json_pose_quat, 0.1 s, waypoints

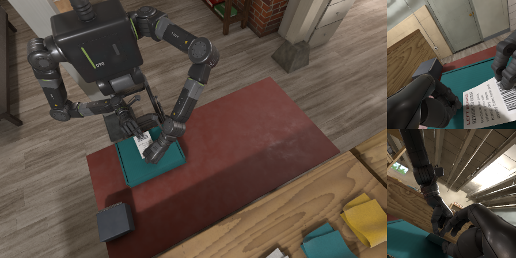R 346 -8 113, 83 19 -52, 53 -3 84, 16, tips 16 31 125, 24 62 125, 6 62 125, -10 40 66, -21 39 60. L 462 0 79, -10 -22 -97, -36 92 -17, 0, tips 16 -48 121, 27 -48 125, 5 -44 122, -10 -43 55, -22 -42 50. Base. Camera 853 83 932, -45 16 -88, 42 91 -5
{"right": {"position": [0.346, -0.008, 0.113], "rotation": [0.278, 0.593, 0.639, 0.403], "gripper": 0.016, "thumb": [0.016, 0.031, 0.125], "index": [0.024, 0.062, 0.125], "middle": [0.006, 0.062, 0.125], "ring": [-0.010, 0.040, 0.066], "little": [-0.021, 0.039, 0.060]}, "left": {"position": [0.462, 0.000, 0.079], "rotation": [0.070, 0.176, -0.977, 0.099], "gripper": 0.000, "thumb": [0.016, -0.048, 0.121], "index": [0.027, -0.048, 0.125], "middle": [0.005, -0.044, 0.122], "ring": [-0.010, -0.043, 0.055], "little": [-0.022, -0.042, 0.050]}, "base": [0.000, 0.000, 0.000]}

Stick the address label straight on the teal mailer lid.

{"right": {"position": [0.347, -0.008, 0.113], "gripper": 0.015, "thumb": [0.015, 0.032, 0.125], "index": [0.024, 0.060, 0.125], "middle": [0.006, 0.060, 0.125], "ring": [-0.010, 0.040, 0.065]}, "left": {"position": [0.462, 0.001, 0.078], "rotation": [0.072, 0.181, -0.976, 0.099], "thumb": [0.014, -0.043, 0.122], "index": [0.024, -0.050, 0.125], "middle": [0.005, -0.049, 0.125], "ring": [-0.010, -0.043, 0.056]}, "base": [0.000, -0.001, 0.001]}
